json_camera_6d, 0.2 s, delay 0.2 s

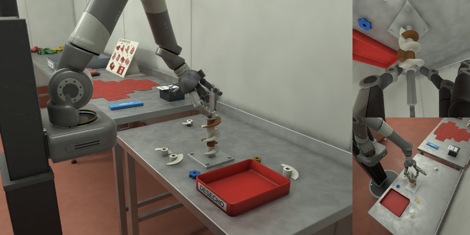R 131 -32 1285, 58 80 16, 29 -39 87, 44, tips 0 -34 176, 30 122 159, 0 33 178, -30 125 157. Camera 610, -1 -94 -33
{"arm": {"position": [0.131, -0.032, 1.285], "rotation": [-0.761, 0.456, 0.462, 0.294, -0.392, 0.872], "gripper": 0.044, "thumb": [0.000, -0.034, 0.176], "index": [0.030, 0.122, 0.159], "middle": [0.000, 0.033, 0.178], "ring": [-0.030, 0.125, 0.157]}}

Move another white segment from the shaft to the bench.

{"arm": {"position": [0.133, -0.027, 1.285], "rotation": [-0.760, 0.457, 0.462, 0.292, -0.395, 0.871], "gripper": 0.043, "thumb": [0.000, -0.032, 0.176], "index": [0.030, 0.125, 0.156], "middle": [0.000, 0.031, 0.178], "ring": [-0.030, 0.125, 0.157]}}
